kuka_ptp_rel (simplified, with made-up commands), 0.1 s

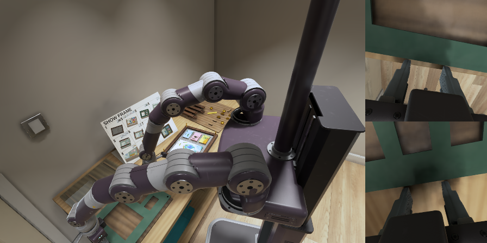R joints -24 69 24 62 1 25 -49, 476 -2 26, 0 1 -100, 95 -30 0, 50. L joints 14 90 4 41 0 44 -122, 580 320 26, 1 0 -100, -95 30 -1, 50. Torso joints 841. Base. Camera 89 534 870, 28 -75 -60, -96 -28 -9

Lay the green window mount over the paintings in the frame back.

R: PTP_REL {A1 -0.23, A2 0.32, A3 -0.25, A4 -0.43, A5 -0.01, A6 0.36, A7 0.24}
L: PTP_REL {A1 -0.23, A2 -0.46, A3 0.33, A4 0.53, A5 -0.01, A6 -0.40, A7 0.24}
